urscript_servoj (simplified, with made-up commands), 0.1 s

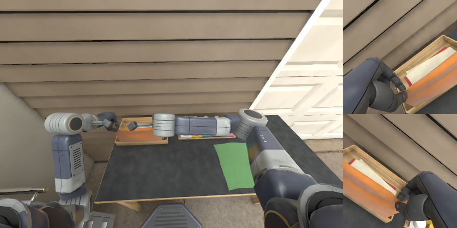R joints 11 75 -86 104 35 -88 85, 464 59 202, 8 10 -99, 99 10 9, 0, tips 13 48 122, 16 62 124, 7 45 63, -10 43 56, -22 42 51. L joints 49 31 -34 117 33 -98 2, 472 259 210, 8 -10 -99, -99 10 -9, 0, tips 15 -38 123, 17 -52 124, 7 -45 62, -10 -43 56, -22 -42 51. Torso joints 609. Base. Camera 114 -2 671, 70 -3 -72, -4 -100 0
right: servoj([0.1941, 1.3146, -1.4941, 1.8151, 0.6082, -1.5431, 1.4765])
right: rq_move(255)
right: set_thumb([0.013, 0.048, 0.122])
right: set_index([0.016, 0.062, 0.124])
right: set_middle([0.007, 0.045, 0.063])
right: set_ring([-0.010, 0.043, 0.056])
right: set_little([-0.022, 0.042, 0.051])
left: servoj([0.8492, 0.5422, -0.5957, 2.0399, 0.5775, -1.7102, 0.0296])
left: rq_move(255)
left: set_thumb([0.015, -0.038, 0.123])
left: set_index([0.017, -0.052, 0.124])
left: set_middle([0.007, -0.045, 0.062])
left: set_ring([-0.010, -0.043, 0.056])
left: set_little([-0.022, -0.042, 0.051])
set_torso([0.609])
set_base([0.000, 0.000, 0.0000])

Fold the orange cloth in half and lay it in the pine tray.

right: servoj([0.1750, 1.2910, -1.5166, 1.8991, 0.5783, -1.6164, 1.5487])
right: set_thumb([0.017, 0.058, 0.119])
right: set_index([0.017, 0.052, 0.121])
right: set_middle([0.006, 0.044, 0.063])
right: set_little([-0.021, 0.041, 0.051])
left: servoj([0.9097, 0.4597, -0.5955, 2.1445, 0.5799, -1.7645, -0.0083])
left: set_thumb([0.016, -0.050, 0.119])
left: set_index([0.019, -0.042, 0.119])
left: set_ring([-0.011, -0.043, 0.056])
left: set_little([-0.021, -0.041, 0.051])
set_base([0.000, 0.000, 0.0003])
